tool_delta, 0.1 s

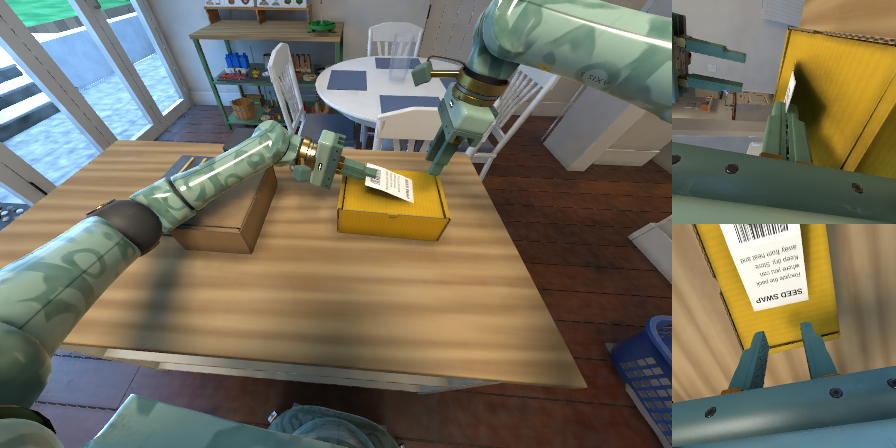R 191 262 371, -13 99 4, 14 -2 99, 34. L 73 306 388, 96 25 -15, -25 97 4, 0. Base. Camera 421, 0 77 63, 100 0 0

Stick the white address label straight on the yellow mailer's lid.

R516499528500496500501 L500511499500500500499 B500500500
